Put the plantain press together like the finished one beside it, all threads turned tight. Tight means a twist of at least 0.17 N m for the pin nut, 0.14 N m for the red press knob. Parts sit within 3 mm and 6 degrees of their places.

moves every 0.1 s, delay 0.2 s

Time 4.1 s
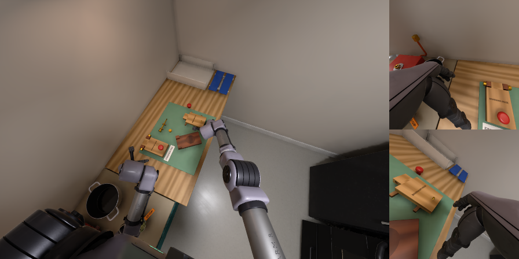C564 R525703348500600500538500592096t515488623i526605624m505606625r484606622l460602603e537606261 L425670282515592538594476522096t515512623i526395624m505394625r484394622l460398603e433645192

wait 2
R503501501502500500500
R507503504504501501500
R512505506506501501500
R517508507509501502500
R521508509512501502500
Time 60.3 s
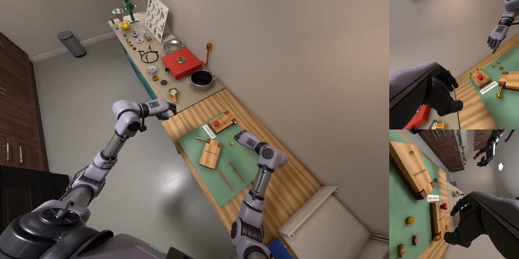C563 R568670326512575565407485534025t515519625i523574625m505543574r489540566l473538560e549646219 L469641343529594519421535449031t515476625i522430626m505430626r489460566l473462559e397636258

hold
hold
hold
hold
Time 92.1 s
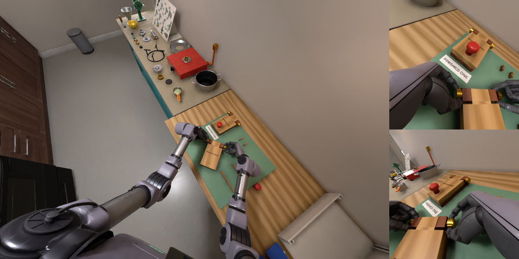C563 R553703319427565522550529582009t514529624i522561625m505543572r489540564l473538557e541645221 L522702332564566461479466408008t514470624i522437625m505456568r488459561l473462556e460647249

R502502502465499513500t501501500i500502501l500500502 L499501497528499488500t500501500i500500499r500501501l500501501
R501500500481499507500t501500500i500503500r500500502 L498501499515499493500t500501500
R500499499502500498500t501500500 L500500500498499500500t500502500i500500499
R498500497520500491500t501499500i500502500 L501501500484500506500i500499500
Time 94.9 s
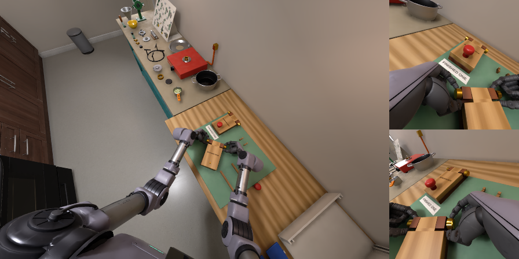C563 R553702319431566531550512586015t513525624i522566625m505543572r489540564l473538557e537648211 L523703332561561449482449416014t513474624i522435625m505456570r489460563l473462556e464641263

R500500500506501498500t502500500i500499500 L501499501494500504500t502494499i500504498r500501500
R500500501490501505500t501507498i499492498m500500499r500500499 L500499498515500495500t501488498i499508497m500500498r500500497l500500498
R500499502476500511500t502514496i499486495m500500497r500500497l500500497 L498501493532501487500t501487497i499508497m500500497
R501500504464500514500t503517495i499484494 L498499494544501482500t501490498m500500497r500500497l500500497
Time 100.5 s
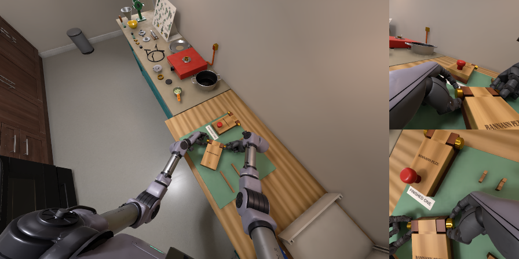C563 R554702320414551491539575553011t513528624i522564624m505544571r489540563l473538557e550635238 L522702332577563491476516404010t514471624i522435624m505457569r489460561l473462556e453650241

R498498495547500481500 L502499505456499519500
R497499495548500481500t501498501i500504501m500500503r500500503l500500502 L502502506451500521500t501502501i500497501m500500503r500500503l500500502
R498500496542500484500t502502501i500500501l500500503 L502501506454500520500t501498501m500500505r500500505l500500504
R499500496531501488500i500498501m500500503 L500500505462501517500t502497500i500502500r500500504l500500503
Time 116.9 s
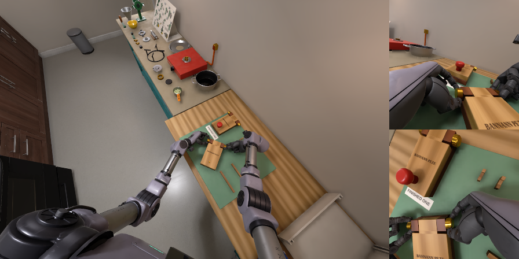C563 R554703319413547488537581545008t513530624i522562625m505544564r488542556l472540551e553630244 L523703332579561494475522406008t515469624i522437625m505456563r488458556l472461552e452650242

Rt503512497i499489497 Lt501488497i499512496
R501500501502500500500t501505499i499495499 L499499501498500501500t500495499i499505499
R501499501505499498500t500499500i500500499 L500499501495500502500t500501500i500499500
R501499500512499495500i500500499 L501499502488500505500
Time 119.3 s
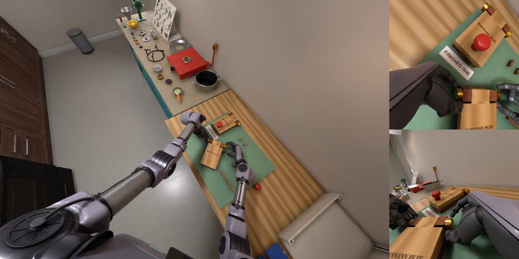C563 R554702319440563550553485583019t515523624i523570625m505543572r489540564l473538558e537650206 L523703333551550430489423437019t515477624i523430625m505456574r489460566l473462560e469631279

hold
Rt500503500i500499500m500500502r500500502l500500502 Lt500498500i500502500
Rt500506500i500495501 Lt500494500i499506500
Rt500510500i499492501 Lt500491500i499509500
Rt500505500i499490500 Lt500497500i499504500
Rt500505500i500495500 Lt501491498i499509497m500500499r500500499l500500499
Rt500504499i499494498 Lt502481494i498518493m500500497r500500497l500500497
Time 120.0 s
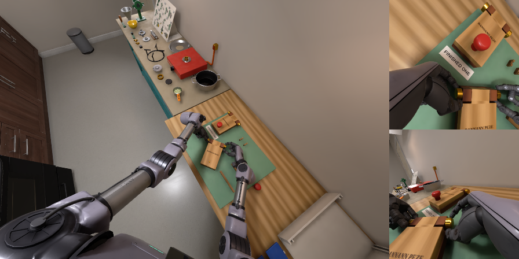C563 R554702319440563550553485583010t515530625i522565626m505543574r489540566l473538559e536650206 L523703333551550430489423437010t515472624i522436626m505456574r489460566l473462560e469631279

Rt502516495i499484494m500500498r500500498l500500498 L500500500t503472489i498526488
Rt503526490i498474488m500500497r500500497 Lm500500497r500500497
Rt504530487i498471486m500500497l500500497 L500500500502500500500t505473490i498527488m500500497r500500497l500500498
Ri498471486m500500497r500500497 L499500500506500498500m500500497l500500498
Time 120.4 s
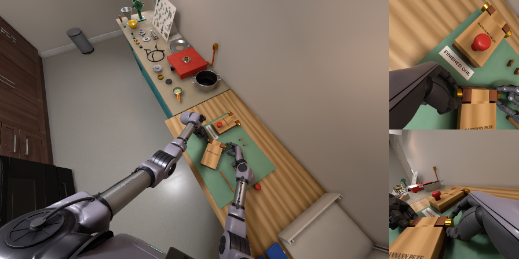C563 R554702319440563550553485583008t515531625i522562626m505543573r489540565l473538559e536650206 L523703333551550430489423438007t514469624i522438625m505456571r489460563l473462557e470631279

Rm500500497r500500497l500500498 L499500499511500495500t505473489m500500497r500500497l500500498
Rm500500497l500500498 L499499499515500493500i498526488m500500497r500499497l500500498
R501500499m500500497r500500497l500500498 L499499498516500493500
L499499499516500493500m500500497r500499498l500499498
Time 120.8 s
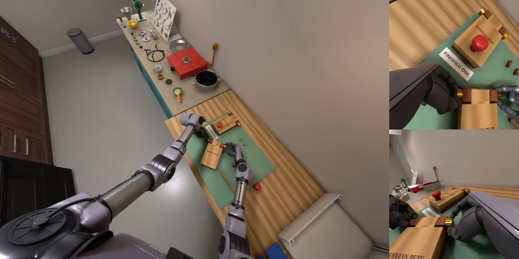C563 R553702319440562550554485583006t513532624i522562625m505543569r489541561l473538556e536650206 L523703333553555435486430429007t513470624i522438625m505456567r489460560l473462555e467637271

Rm500500497r500501497l500501498 L499499499517500492500
L498499499517500492500t506472489m500499497r500499498l500499498
L498499498517500492500
Rt506529488m500501498r500501498l500501498 L498499499517500492500
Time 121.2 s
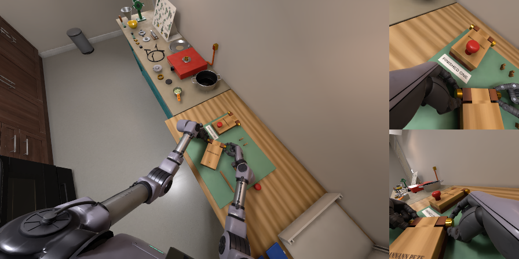C563 R553702319440562550554485583006t513531624i522562625m505543566r488541558l473538554e536650206 L523703333559563449480450415007t513469624i522438625m505456564r488459557l473461553e463643259

L499500499517500493500r500499499l500499499
L499500499517500493500
L499500498517500492500
L498500498517500492500
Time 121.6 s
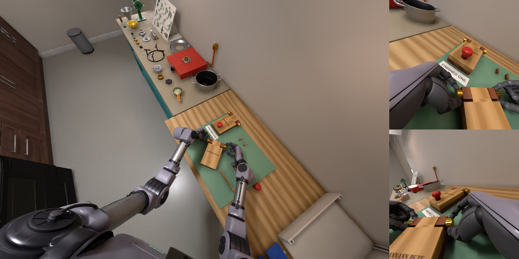C563 R553702319440562550554485583007t514531624i522562625m505544564r488542556l472539551e536650206 L523702333565567465476474406008t514469624i522438625m505455563r488458556l472461551e460647250

L499500499516500492500
L499500499515500493500
L499500500512500495500
L499500500
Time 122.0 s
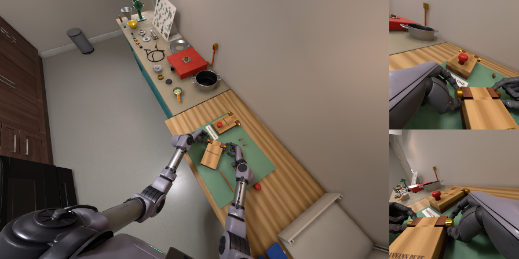C563 R553702319440562550554485583007t514531624i522562625m505544563r488542556l472540551e536650206 L523702333573566480474499403008t514469624i522438625m505455563r488457555l472460551e456649244

L499500501502500499500
hold
hold
hold
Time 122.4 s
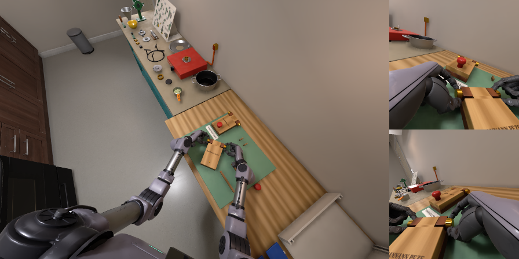C563 R554702319440562550554485583007t514531624i522562625m505544563r488542556l472540551e536650206 L523702333575565486475508404008t514469624i522438625m505455563r488457555l472460551e455649243

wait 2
R501500501494500503500 L499500500501500499500
R501500501488500505500
R501500502483500507500 L499500500502500499500
R502500502481500508500t507529488m500501499r500501500l500501499 L500500500503500499500
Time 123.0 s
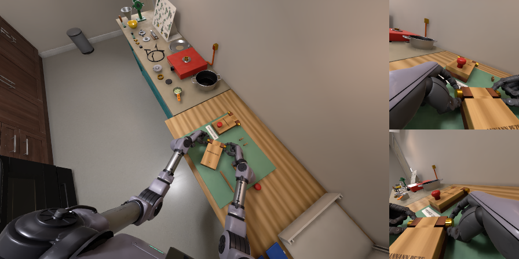C563 R553702319438564546554493584007t514531624i522562625m505544563r488542556l472540551e536649208 L523702332576564486475509404008t514469624i522438625m505455563r488457555l472460551e455649243

R502500502480500508500 L499500500503500499500
R501500502481499508500 L499500500503501499500
R501500502482499507500 L499500500503501498500
R501500501485500506500
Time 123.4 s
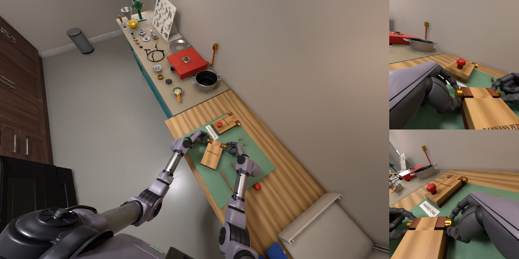C563 R554702319430566528553521582008t515531624i522562625m505545563r488543556l472540550e538647215 L523702332576564489475514404008t514469624i522438625m505455563r488457555l472460551e454649243

R501500501490500504500 L499500500501500499500
hold
hold
hold
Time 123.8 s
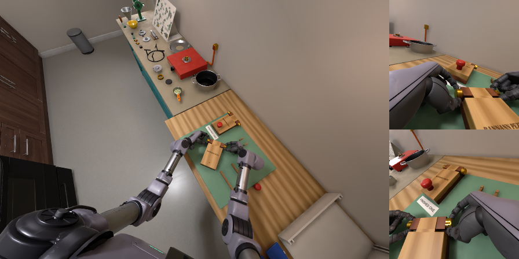C563 R554702320426565518551537578008t514531624i522562625m505545563r488543556l472540550e540645220 L523702332577563490475516405008t514469624i522438625m505455563r488457555l472460551e453650242

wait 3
R501500500495500502500
R501500501489500505500
R501500502484500507500
R501501502482499507500
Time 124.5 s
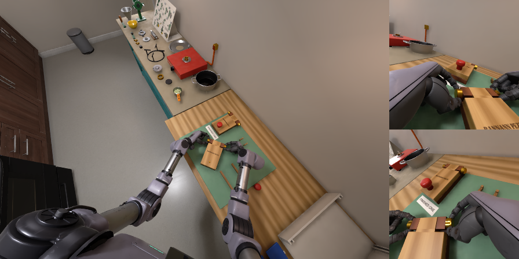C563 R554702319425564516551541576008t515531624i522562625m505545563r488543556l472540550e541644223 L523702332577563490475516405008t514469624i522438625m505455563r488457555l472460551e453649242

R501501502482499508500
R502501502481500508500
R501501501483500507500
R501501501485500506500
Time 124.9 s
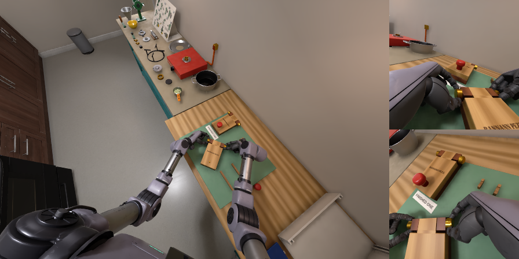C563 R554702320418557501545563563008t514531624i522562625m505545563r488543556l472540550e547638234 L523702332577563490475516405008t514469624i522438625m505455563r488457555l472460551e453649242

R501501500491499504500
hold
hold
hold
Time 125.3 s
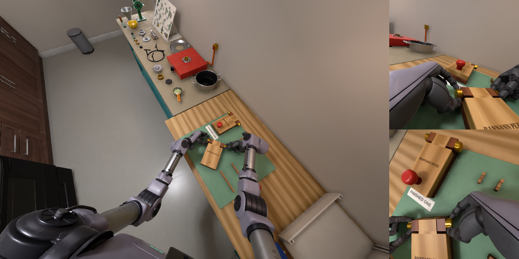C563 R554702320414550491539576551008t514531624i522562625m505545563r488543556l472540550e551633241 L523702333577563490475516405008t514469624i522438625m505455563r488457555l472460551e453650242

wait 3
R500500500501500500500t504516495i499485494
R500500500502500499500t499500500i500499500
R500500500504500498500t500499500i500501500
R500500500507499497500
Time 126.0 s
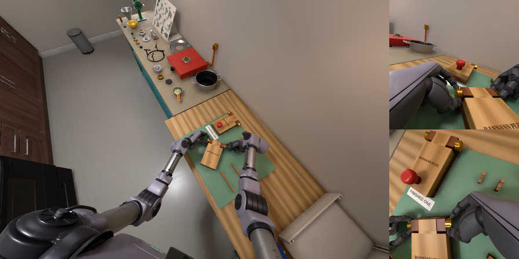C563 R554702320414551491539576552008t514531624i522562625m505545563r488543556l472540550e551633241 L523702332577563490475516405008t514469624i522438625m505455563r488457555l472460551e453650243

R499500499515499494500t500500499i500501500
R498499498525500490500i500501500
R497499496533500487500t500497500i500505500m500500501 Lt507472489l500499500
R498499496538500485500t501493500i501507500m500499505r500498504l500499504
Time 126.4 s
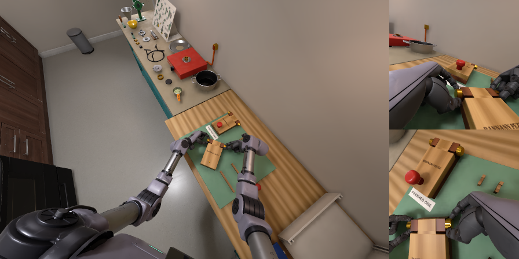C563 R554702320418557499544564563012t514527624i522564626m505545563r488543556l472540550e546640231 L523702333577563490475516405008t514469624i522438625m505455563r488457555l472460551e453650243

R498499496540500484500t501493500m500499506r500499505l500499505
R497500495539501485500t501496500m500500506r500499505l500499505
R498501496532501487500m500500506r500499506l500499504
R499501498524501490500t500501500m500499505l500499504
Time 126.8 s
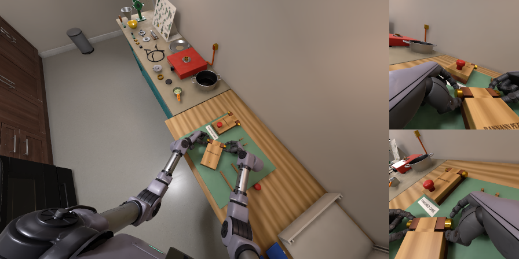C563 R554702320432567531552515584021t515521624i523570626m505544568r488542560l472539554e537648212 L523702332577563490475516405008t514469624i522438625m505455563r488457555l472459551e453649243

R500500500513501495500m500499504r500499504l500499503
Rl500499502
R499501500501500500500
hold
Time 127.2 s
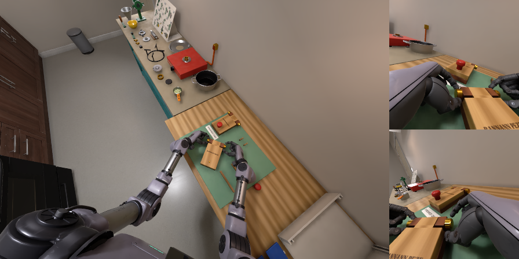C563 R554702319440563550553485583021t515522624i523571626m505543573r489541565l473538559e537649206 L523702332577563490475516405008t514469624i522438625m505455563r488457555l472459551e453649243

Rt500501501
R499500501
Ri500498500
Rt499504500i499494500
R498501502500499501500t499507500i499491500
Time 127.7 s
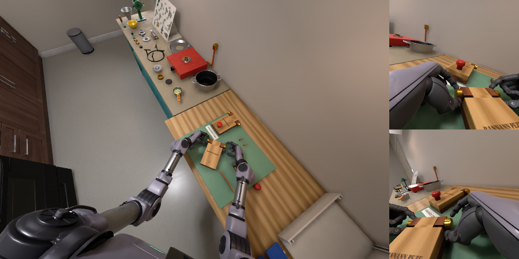C563 R554702319440563550553485583020t515523625i523570626m505543574r489540566l473538559e537649206 L523702333577563490475516405008t514469624i522438625m505455563r488457555l472459551e453649243

R499500502495500503500i500494500
R500499502490500504500t501506500i500494500
R500499502486500505500i500499500
R501500502484500507500t502511496i499488496m500500499r500500499l500500499
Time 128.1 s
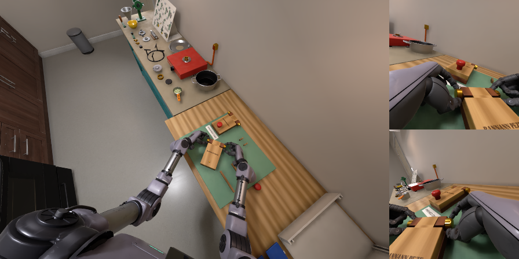C563 R553702320438564545553492584011t514528625i522563626m505543574r489540566l473538559e536649208 L523702333577563490475516405008t514469624i522438625m505455563r488457555l472459551e453649243

R501500502483500507500t503522492i498478491m500500497r500500497l500500497
R501500502483500507500t504529488i498471486
R502499502482500507500m500500497r500500497
R502500502483500506500t506529488m500500497r500500497l500500498
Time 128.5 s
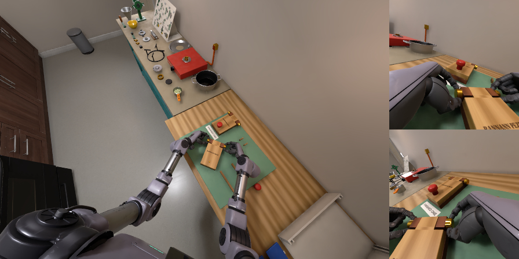C563 R553702320431566530553517583007t513530624i522561625m505544571r489540563l473538557e538647214 L523702332577563490475516405008t514469624i522438625m505455563r488457555l472459551e453649243

R502500501485500506500t507530488m500500497l500500498
R501500501487499505500m500500497r500500497l500500498
R501500500492499503500m500500497r500501497l500501498
hold
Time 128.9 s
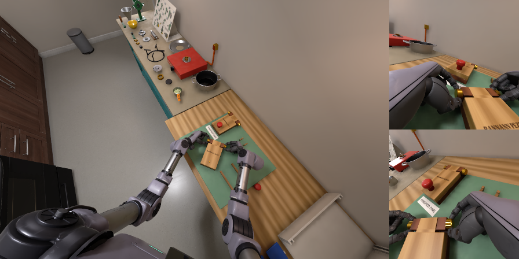C563 R553702320425564516550539577007t511530624i522560625m505544568r489541560l473538555e541645222 L523702332577563490475516405008t515469624i522438625m505455563r488457555l472459551e453649243

R501500499499500500500m500500497r500501497l500501498 L500500500
hold
hold
Rt509530488m500501498r500501499l500501499
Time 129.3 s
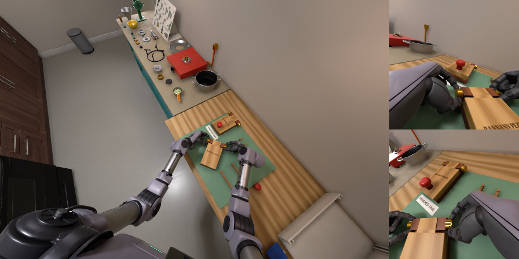C563 R554702320425564515550542576007t511530624i522560625m505544564r488542556l473539552e541644223 L523703332577563490475516405008t515469624i522438625m505455563r488457555l472459551e453649243

hold
hold
R501500500496499502500
R501500500491498504500
R502499501487498506500
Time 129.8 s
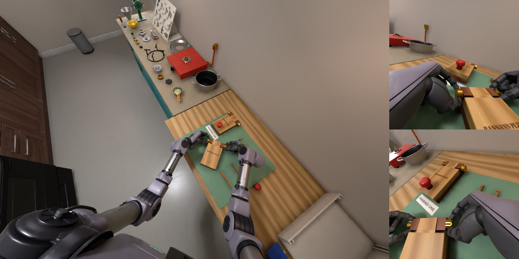C563 R554702320424564514550542576008t512530624i522560625m505545563r488543556l472540552e542644224 L523703332577563490475516405008t515469624i522438625m505455563r488457555l472459551e453649243

R502500501486499506500
R501500501487500506500
R501500500488500505500
R501500499492499503500t511530488i498474488l500501499
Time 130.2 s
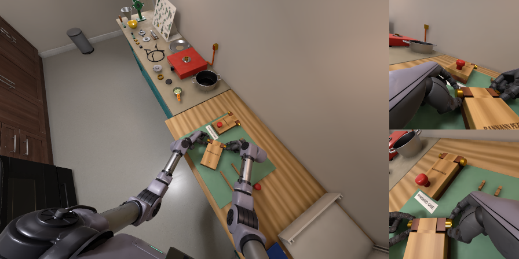C563 R554702320419559503545558568008t511530624i522560625m505545563r488543556l472540552e546640231 L523703332577563490475516405008t515470624i522438625m505455563r488457555l472459551e453649243

hold
hold
hold
hold
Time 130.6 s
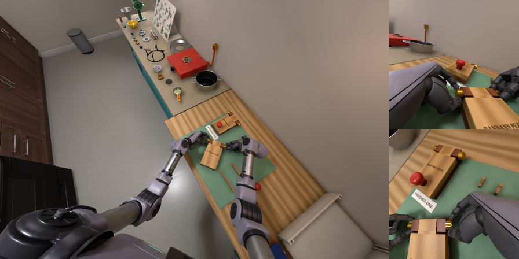C563 R554702320417556498543565563008t511530624i522560625m505545563r488543556l472541551e548638234 L523703332577563490475516405008t515470624i522438625m505455563r488457555l472459551e453649243

Rt511529488i498475488
hold
hold
hold
Rt506516495i499487495 Lt503485495i499513495
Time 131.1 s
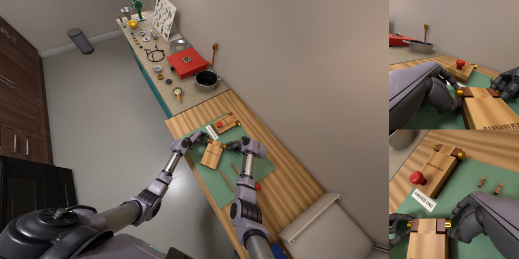C563 R554702320417556498543565563008t512529624i522560625m505545563r488543556l472541551e548638234 L523703332577563490475516405008t515470624i522438625m505455563r488457555l472459551e453649243

Rt499500500i500499500 Lt501500500i500501500
Rt500499500i500501500 Lt500501500i500499500
hold
Rt501500500i500501500 Lt500500499i500499500
Rt501499500 Li500499500
Rt501495500i500504500m500500501r500500501 Lt500504500i500495500m500500501r500500501
Rt503492499i501510500m500499505r500498505l500498504 Lt501508500i501493500m500501505r500502505l500502504
Rt503494500i501511500m500499506r500499505l501497505 Lm500502507r500503506l500501504
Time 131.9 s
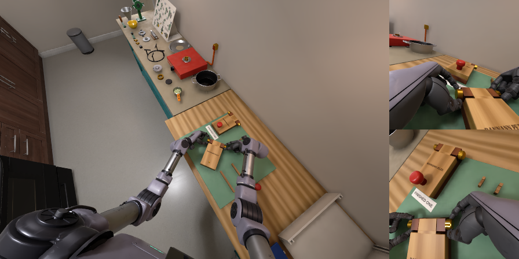C563 R554702320417556497542565563012t511527625i522563625m505545563r488543556l472541551e548638234 L523702333577563490475516405012t515473624i522436625m505455563r488457555l472459551e453649243

Rt502498500i500506500m500500506r500499505l500499505 Lt500504500m500502508r500503507l500501504
Ri500500501m500500506r500499505l500499505 Lt500501501m500500506r500501506l500501504
Ri500498500m500500505r500499505 Lm500499504l500501504
R501499501t501499500i500501500m500500504l500499503 L499499500t500503501i500498500l500501504
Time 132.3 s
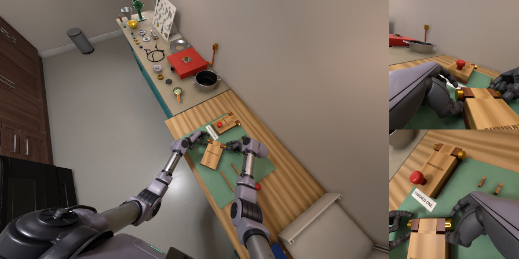C563 R554702320417556497542565563023t514521624i523573625m505544569r488541561l473539556e548638234 L523702333577563490475516405021t515479624i523429625m505457571r489460562l473461555e453649243

R504497501i500501500m500500502 L497498500m500500502r500500501l500501502
R510494499501499499500 L492493501501500501500m500500501
R517492496501498498500t500499500 L486487502502501502500t500500499
R526490492502495495500t500497500i500503500 L480479503504503504500
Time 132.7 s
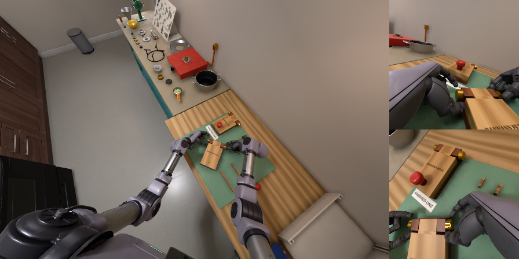C563 R555701320417556497542565563023t515520624i523573626m505544574r489540566l473538559e549638234 L522702333577563490475516405024t515481625i523427625m505457574r489460565l473462559e452650242

R535488488504492492500t500493500i501506500 L475473504506505506500t500499500
R542488482507489488500t500492500i501508500 L471465506509507508500
R545490478508486486500 L470462506511508510500
R547490474508484484500 L468458506513510511500
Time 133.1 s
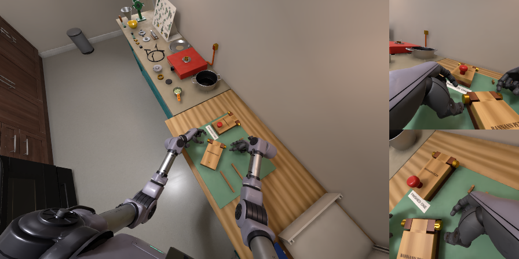C563 R567697316423563493542559569030t515516625i523577626m505544574r489540566l473538559e555639230 L513693334572568491469521407024t515481624i523427625m505456574r489460566l473462559e445651240

R549490474509483484500 L468457506513510512500
R547491474509484484500 L468458506513510512500
R548492473509484484500 L468458506513510512500
R547492473508484484500 L468459506513510512500
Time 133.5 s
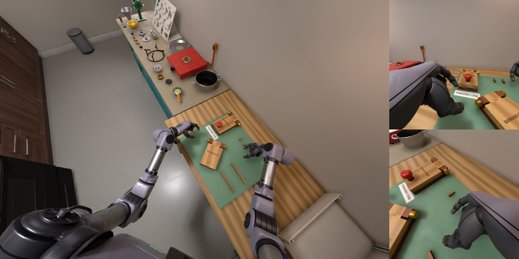C563 R587694305442580487536540584036t515512625i524581626m505544574r489540566l473538559e564642221 L500676337559580496453530417024t515480625i523427625m505456574r489460566l473462559e434651243

R548491473509483483500 L467457506514510512500
R548491473509484483500 L467458506514511512500
R548492472509484483500 L468458506513511513500
R547492473509484484500 L471463505511509511500
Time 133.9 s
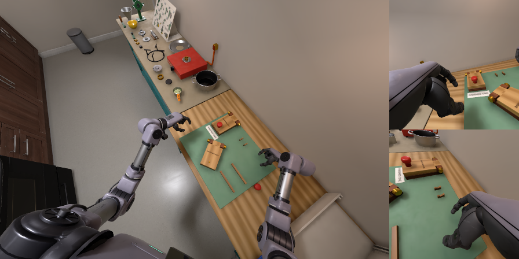C563 R607691294466593487522521595036t515512625i524581626m505544574r489540566l473538559e575642209 L486659340545589506437536432024t515480625i523427625m505456574r489460566l473462559e418647250

R549492472509483483500 L474466505511508510500
R547492472509484484500 L481476503508506507500
R547493472509484484500 L488483502505504505500
R548493471509484484500 L493491501503502503500
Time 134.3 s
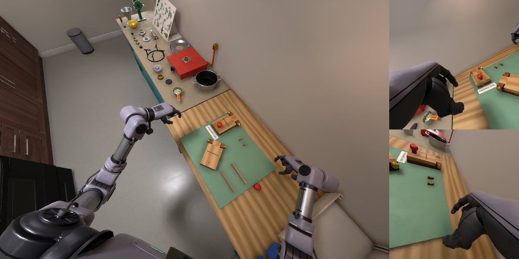C563 R628688282491599494503506600036t515512625i524581626m505544574r489540566l473538559e587638194 L474644342532594516423535447024t515480625i523427625m505456574r489460566l473462559e401639259

R549493471508484483500 L497496501501501501500
R545493473508485484500
R539494477507487487500
R531496481506490490500
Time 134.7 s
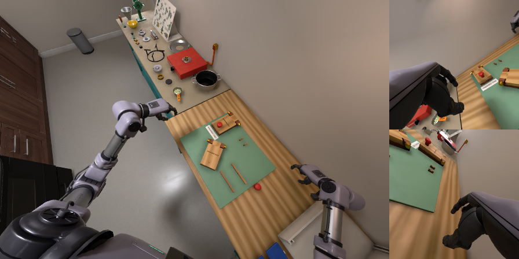C563 R648685271514599507480496598036t515512625i524581626m505544574r489540566l473538559e598629181 L471641343529594518420534450024t515480625i523427625m505456574r489460566l473462559e398636260

R521497487504493493500
R511499494502496496500
R504500498501498498500
hold
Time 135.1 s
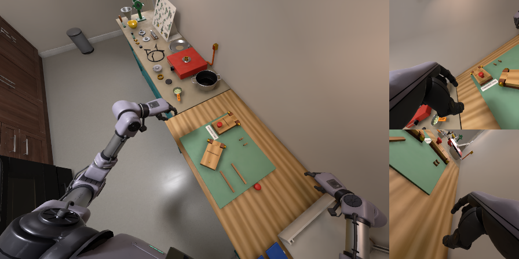C563 R659683265526595516467493594036t515512625i524581626m505544574r489540566l473538559e603623177 L471641343529594518420534450024t515480625i523427625m505456574r489460566l473462559e398636260

hold
R500500500
B498502500
B493509501
